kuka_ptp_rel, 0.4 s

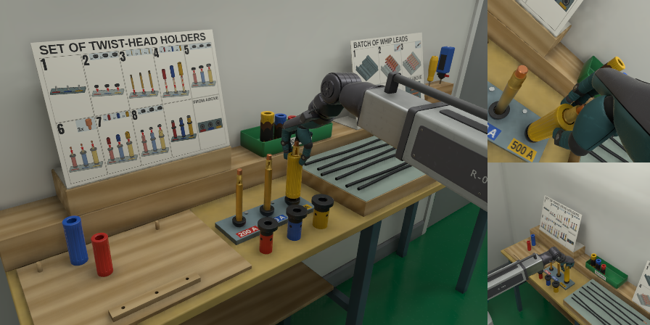R joints 17 96 94 6 -59 -10, 709 -171 152, 1 -1 -100, 99 -15 1, 32, tips 15 21 122, 24 68 123, 6 69 123, -8 29 64, -17 31 56. Torso joints 594. Base. Camera 146 581 572, 64 -64 -43, -71 -71 1

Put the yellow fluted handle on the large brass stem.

PTP_REL {A1 -0.03, A2 -0.83, A3 -0.4, A4 0.03, A5 0.83, A6 -0.06}
GRIP(31.9)
SET_thumb({thumb_x -1.8, thumb_y -20.8, thumb_z 6.1})
SET_index({index_x 1.1, index_y 12.3, index_z 3.0})
SET_middle({middle_x 0.5, middle_y 11.1, middle_z 3.2})
SET_ring({ring_x 0.2, ring_y -0.5, ring_z 1.4})
